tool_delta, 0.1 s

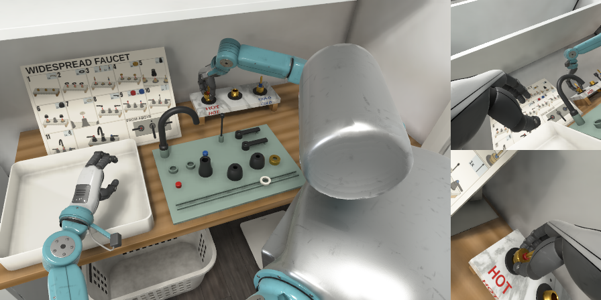R -50 618 945, 0 100 0, -54 1 84, 27, tips 15 27 124, 22 68 125, 3 69 126. L -265 561 508, 15 52 84, 8 84 -53, 40, tips 15 -19 124, 21 -75 125, 4 -74 125. Base. Camera 709, 1 69 73, 100 -2 0

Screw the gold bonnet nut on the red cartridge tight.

R500502500500500554485t502519494i499488497m500492498 L500500500500500500501t500501500i500500500m500500500 B500500500
